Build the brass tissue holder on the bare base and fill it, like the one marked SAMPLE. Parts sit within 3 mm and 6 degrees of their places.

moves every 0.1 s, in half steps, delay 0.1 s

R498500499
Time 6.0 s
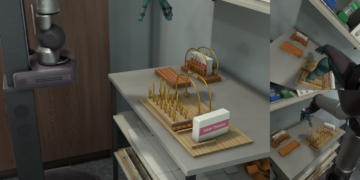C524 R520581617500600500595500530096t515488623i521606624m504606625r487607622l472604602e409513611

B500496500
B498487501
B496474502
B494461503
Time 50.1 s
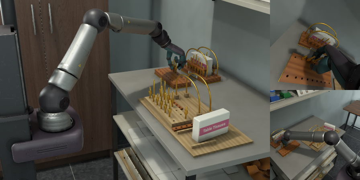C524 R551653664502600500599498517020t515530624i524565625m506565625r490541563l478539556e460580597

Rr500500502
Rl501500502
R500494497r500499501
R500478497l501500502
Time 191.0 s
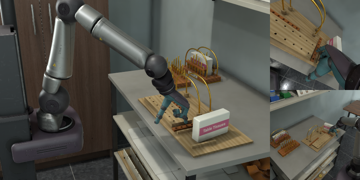C524 R534655529483598494593518533072t515488623i516606624m506544574r490540566l479539559e446558549

R500512497
R500512497
R500512497
R498510499
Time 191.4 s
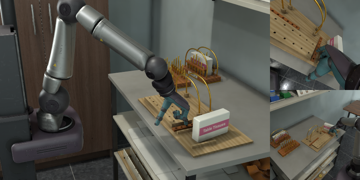C524 R534657529483598494593518533072t515488623i516606624m506544574r490540566l479539559e447558549

R498508499
hold
hold
hold
hold
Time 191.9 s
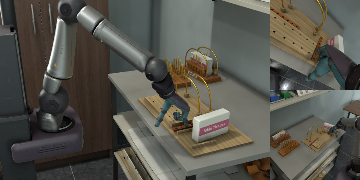C524 R534658529484599494593517533072t515488623i515606624m506544574r490540566l479539559e448558549

hold
R488502496
R476502492
R464502487i500499500
R455502483
R451502482i500496501
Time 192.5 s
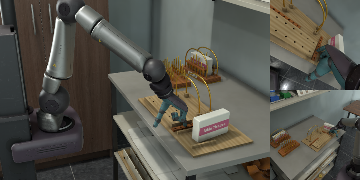C524 R532658528484599494593517533073t515488623i515608623m506544574r490540566l479539559e446558548

R451502482
R451500482
R452500483i500496501
R463502486i500495502
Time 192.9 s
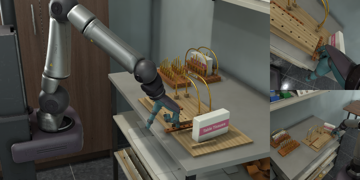C524 R525658526484599494593517533073t515488623i515607623m506544574r490540566l479539559e440556548

R475502490i500493502
Ri500492502
Ri500491502
Ri501492502
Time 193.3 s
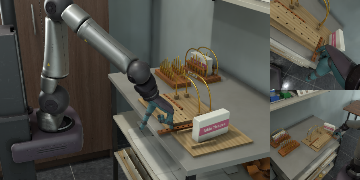C524 R520658524484599494593517533071t515488623i515603624m506544574r490540566l479539559e437556547

Ri501493502
Ri501493502
Ri501493502
Ri501494501
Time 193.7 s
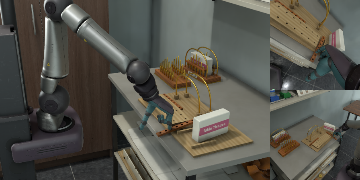C524 R520658524484599494593517533068t515488623i515597626m506544574r490540566l479539559e436556547

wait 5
Ri500496501
hold
hold
hold
